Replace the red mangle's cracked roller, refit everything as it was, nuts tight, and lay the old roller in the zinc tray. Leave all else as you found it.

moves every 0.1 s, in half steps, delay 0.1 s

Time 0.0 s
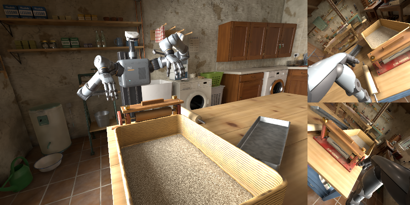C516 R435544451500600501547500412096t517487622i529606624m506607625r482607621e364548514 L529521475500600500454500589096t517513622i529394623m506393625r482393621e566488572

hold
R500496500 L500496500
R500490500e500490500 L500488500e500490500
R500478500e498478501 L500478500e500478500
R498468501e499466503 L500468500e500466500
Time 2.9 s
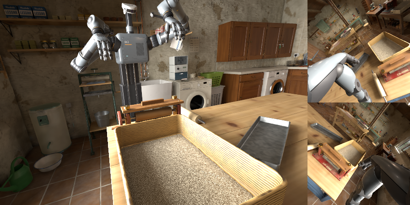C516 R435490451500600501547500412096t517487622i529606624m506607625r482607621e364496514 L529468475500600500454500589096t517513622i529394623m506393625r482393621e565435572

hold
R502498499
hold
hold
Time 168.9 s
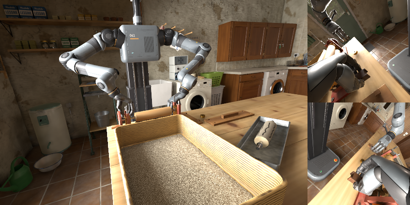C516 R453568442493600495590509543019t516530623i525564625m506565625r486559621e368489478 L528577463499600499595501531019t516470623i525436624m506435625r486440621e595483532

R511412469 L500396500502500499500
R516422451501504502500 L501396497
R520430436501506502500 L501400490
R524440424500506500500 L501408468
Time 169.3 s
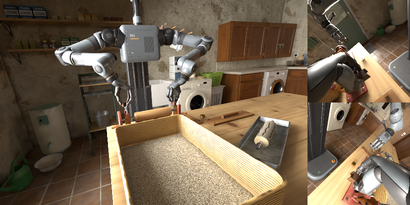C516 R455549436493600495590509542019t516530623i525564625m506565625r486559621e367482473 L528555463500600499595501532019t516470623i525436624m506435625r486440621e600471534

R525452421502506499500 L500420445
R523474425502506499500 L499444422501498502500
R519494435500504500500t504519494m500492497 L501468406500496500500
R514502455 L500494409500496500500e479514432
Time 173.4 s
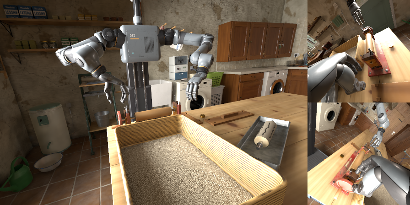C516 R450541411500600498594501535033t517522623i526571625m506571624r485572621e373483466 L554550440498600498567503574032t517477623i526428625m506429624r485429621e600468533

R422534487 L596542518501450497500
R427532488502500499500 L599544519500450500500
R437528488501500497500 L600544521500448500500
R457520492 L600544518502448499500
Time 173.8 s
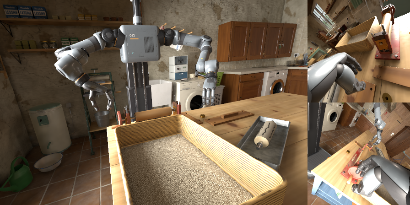C516 R434548408502600499593498536033t517522623i526571625m506571624r485572621e369482470 L575559444499600498535502594032t517477623i526428625m506428624r485429621e601470544

R476510496 L598542517502448499500
R492504498 L598542517502448499500
L599544519502448499500
L593542518502450499500
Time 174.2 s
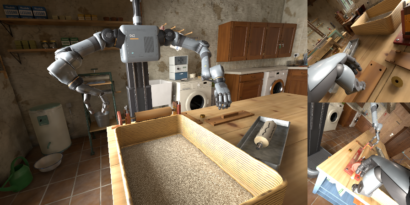C516 R429550407503600499593498536033t517522623i526571625m506571624r485572621e368482472 L596568448500600500497500600032t517477623i526428625m506428624r485429621e599477551

L582536516500456500500
L554524510499470498500
L528512506501484497500
L508504502
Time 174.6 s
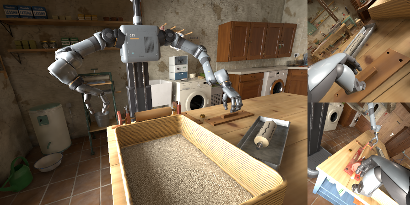C516 R430550407503600499593498536033t517522623i526571625m506571624r485572621e368482472 L611575451500600500471500596033t517477623i526428625m506428624r485429621e595486554

hold
L499500498500500500500
hold
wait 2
L501510497
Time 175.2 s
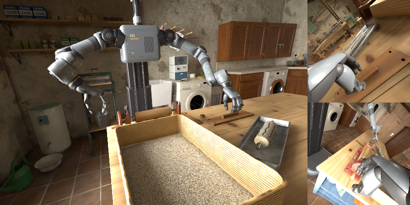C516 R430550407503600499593498536033t517522623i526571625m506571624r485572621e368482472 L611575451500600500469500595033t517477623i526428625m506428624r485429621e595487554

L501522494
L502532496
L502532499
L500522500
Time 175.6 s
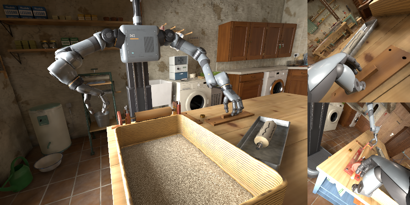C516 R430550407503600499593498536033t517522623i526571625m506571624r485572621e368482472 L612580450500600500469500595033t517477623i526428625m506428624r485429621e593489552

L500508500
hold
hold
Lt500498500i500503500m500502500r500503500
Lt500496500i499506500m500504500r500505500
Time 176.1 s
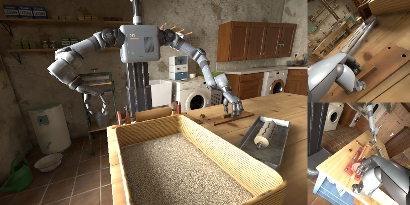C516 R430550407503600499593498536033t517522623i526571625m506571624r485572621e368482472 L612582450500600500469500595032t517477623i526428625m506428624r485429621e592491551

hold
Lt500497500i499506499m500504500r500505500
Lt500497500i499506499m500504500r500505500
Li500505500m500504500r500505500
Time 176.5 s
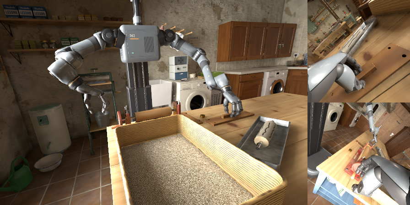C516 R430550407503600499593498536033t517522623i526571625m506571624r485572621e368482472 L612582450500600500469500595023t517473623i525436624m506433624r486435621e592491551

Lt500497500m500504500r500505500
Lt500497500i500504500m500505500r500505500
Lt500497500i500499500r500504500
Lt500497500i500499500m500505500
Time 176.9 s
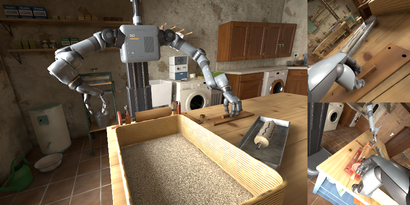C516 R430550407503600499593498536033t517522623i526571625m506571624r485572621e368482472 L612582450500600500469500595015t517470623i525439625m506439624r486441621e592491552

Lt500493498i500505498m500501499r500504500
Lt503474490i499517494m500506497r500504498
Lt506459479i498525489m500511494r501507497
Lt507456475i498526487m500513494r501508497
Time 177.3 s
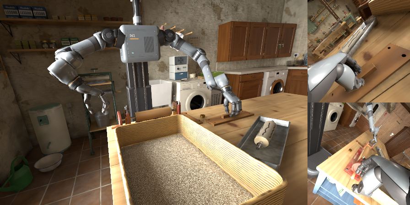C516 R430550407503600499593498536033t517522623i526571625m506571624r485572621e368482472 L612582450500600500469500595011t517468623i525441624m506441624r486442621e592491552

Lt507456475i498527487m500513494r501507497
hold
L500498500r501508497
L500486500r501507497
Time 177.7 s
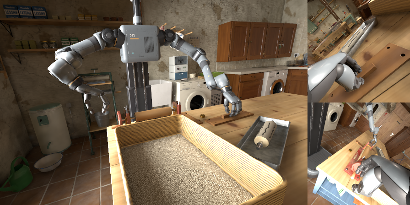C516 R430550407503600499593498536033t517522623i526571625m506571624r485572621e368482472 L612582450500600500469500595009t517467623i525441624m506442624r487443621e592491552

L502472499
L502460499t506458476m500512494
L500448500t506460478i498526488e517464508
L498424501m500511495e523444513
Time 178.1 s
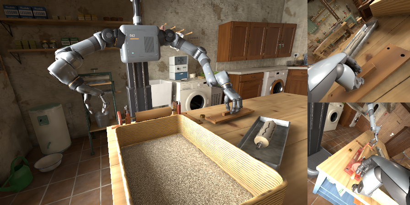C516 R430550407503600499593498536033t517522623i526571625m506571624r485572621e368482472 L612576450500600500469500595009t517467623i525441625m506442624r487443621e594488553

L500398500t506461479i498525488e527426516
L500388500t505462480r500506498e525416517
L496386498t505463481i498524489m500510495
L488386496
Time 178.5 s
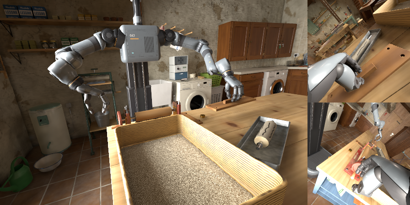C516 R430550407503600499593498536033t517522623i526571625m506571624r485572621e368483472 L612556450500600500469500595010t517467623i525441625m506442624r487443621e599474556

L477392494t505464482i498523489
L449414488500502500500t505465483
L419438482i498523490m500509496
L400464479
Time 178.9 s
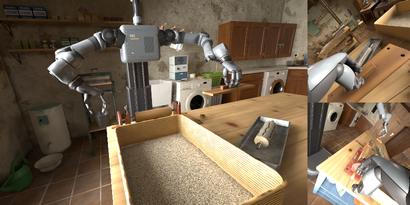C516 R430550407503600499593498536033t517522623i526571625m506571624r485572621e368483472 L604536448501600500470500595010t517467623i525441625m506442624r487443621e601460558

L395482475
L393492475498502501500
L391494476t504466484i498522490
L391494476e492554455
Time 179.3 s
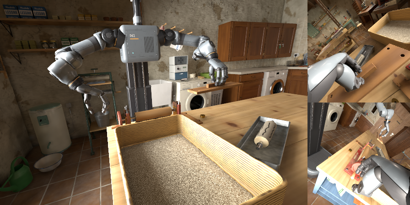C516 R430550407503600499593498536033t517522623i526571625m506571624r485572621e368483472 L581532443500600499470501596010t517467623i525441625m506441624r487443621e601467554

L391494476499502503500t504467485e488556448
L391494476t504468485i498521490e483556442
L391494476m500508496e478558438
L393492475t504467485e471556430
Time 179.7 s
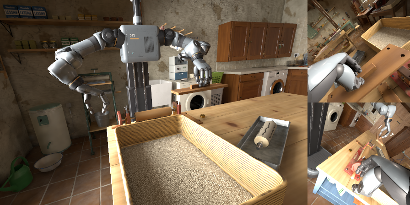C516 R430550407503600499593498536033t517522623i526571625m506571624r485572621e368482472 L558531438499600499471501596010t517467623i525441625m506442624r487443621e598479544

L391494476498502501500t504465483i498522490m500509496e466550427
L391494476t505463482i498524489e460544424
L392494478e454540423
L392492478e448534421
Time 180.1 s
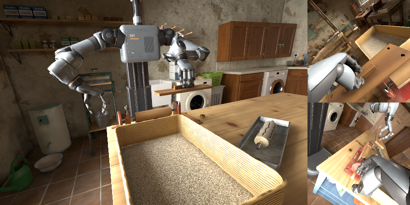C516 R430550407503600499593498536033t517522623i526571625m506571624r485572621e368482472 L535530433499600498472501596010t517467623i525441625m506441624r487443621e591490528

L392494478498502501500t505464482e442530423
L391494476e436524425
L392496478e430520426
L395504478499502503500e428516435
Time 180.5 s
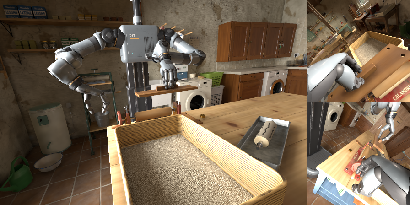C516 R430550407503600499593498536033t517522623i526571625m506571624r485572621e368482472 L511529428499600498473502596010t517467623i525441625m506441624r487443621e578497511

L405516479e432514447
L442528488t504465483i498523490e455512472
L479532497e483510497
L501524502
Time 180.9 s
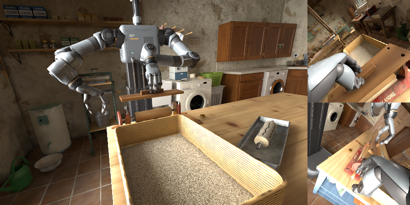C516 R429550407503600499593498536033t517522623i526571625m506571624r485572621e368482472 L495534425499600498474502596010t517467623i525441625m506441624r487443621e565500500

L505512504
hold
Lt504466484i498522490
hold
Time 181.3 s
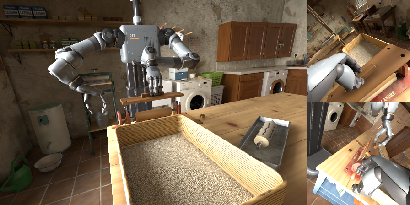C516 R430550407503600499593498536033t517522623i526571625m506571624r485572621e368482472 L495537425498600497474502596010t517467623i525441625m506441624r487443621e565501502

hold
hold
Lt504467485m500508496
L500498500
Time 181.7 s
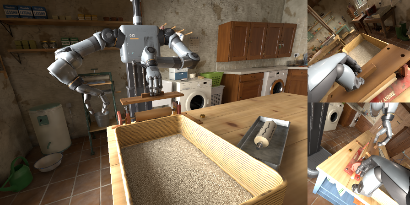C516 R430550407503600499593498536033t517522623i526571625m506571624r485572621e368482472 L495537425498600497474502596010t517467623i525441625m506441624r487443621e565501502

L499500498499500498500
L496502498498500497500
L496504498498500497500
L497504499
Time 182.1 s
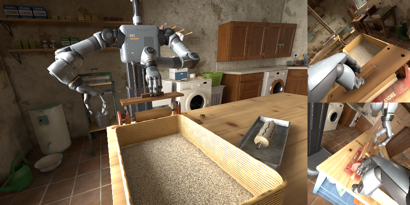C516 R430550407503600499593498536033t517522623i526571625m506571624r485572621e368482472 L495537424499600496474503596010t517467623i525441625m506441624r487443621e564501501

hold
hold
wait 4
L501500502
L501502502
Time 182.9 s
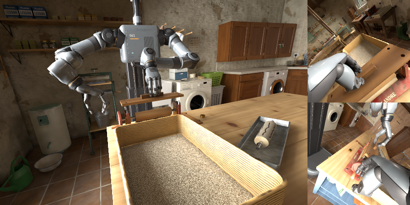C516 R430550407503600499593498536033t517522623i526571625m506571624r485572621e368482472 L495538424500600496474504596010t517467623i525441625m506441624r487443621e564501501

L501504502501500502500
L501504502
L501506502
L500506500
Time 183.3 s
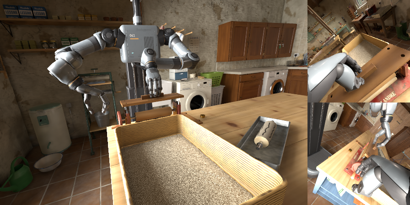C516 R430550407503600499593498536033t517522623i526571625m506571624r485572621e368482472 L495539424499600497474503596010t517467623i525441625m506441624r487443621e564502502

L500504500
hold
hold
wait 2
L501506502
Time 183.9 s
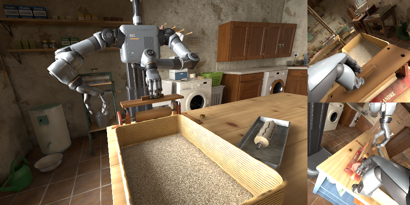C516 R430550407503600499593498536033t517522623i526571625m506571624r485572621e368482472 L495540424499600497474503596010t517467623i525441625m506441624r487443621e564502502

L502516503
L502522503
L503522501
L503522501
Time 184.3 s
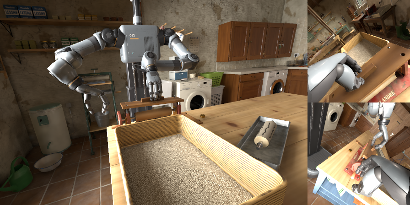C516 R430550407503600499593498536033t517522623i526571625m506571624r485572621e368482472 L495544425499600497474503596010t517467623i525441625m506441624r487443621e564503503

L501520502
L501514502
hold
Lt504465484i498523489m500508497
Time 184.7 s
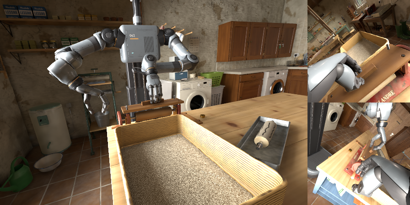C516 R429550407503600499593498536033t517522623i526571625m506571624r485572621e368482472 L495547425499600496474503596010t517468623i525441625m506442624r487443621e563504504

hold
hold
R530482524500512500500t500495500i500505499m500505500r500505500 L503502501500500500500t502481493i499512495m500504498r500503499
R561468549501526502500 Lt500500499i500500501m500500499r500501500
R577474567499534503500 L502498503t500501500i500499500m500499500r500499500
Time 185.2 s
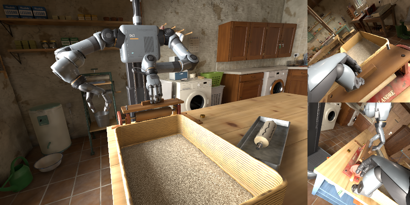C516 R434548410502600499595498530037t517520624i526573625m506574624r485574621e367482473 L495547424499600496474503597011t517468623i525441625m506442624r487443621e563504504

R581488569498536501500e477480527 L502494503t500501500i500498500m500498500r500498500
R582496571500536500500 L501478502t500501500i500498499m500498500r500497500e507490493
R579496565500534500500 L500462500t500502500i500498500m500497500r500497500
R552496543502522499500 L500470500t500508500i501492499m500492500r499489500
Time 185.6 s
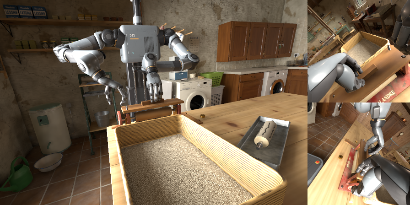C516 R451545425500600499600500504042t517518623i526576624m506576624r485576621e362478478 L495544425499600496474503596015t517470623i525438625m506439624r486441621e564503503

R518498517501508497500 Lt500512501i501487500m500487501r499489500
Li501488500m500488501r499488500
L499500498m500492500r499491500
hold
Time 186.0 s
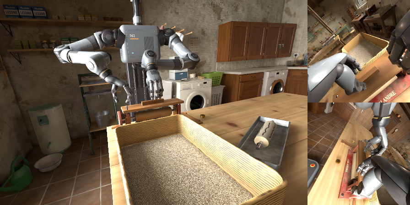C516 R455545428501600499600499498042t517517623i526576624m506576624r485576621e362478480 L495541425499600496474503596039t517481624i526426625m506426625r485428621e564502502

R500500500
hold
Le491512508
Le475536524
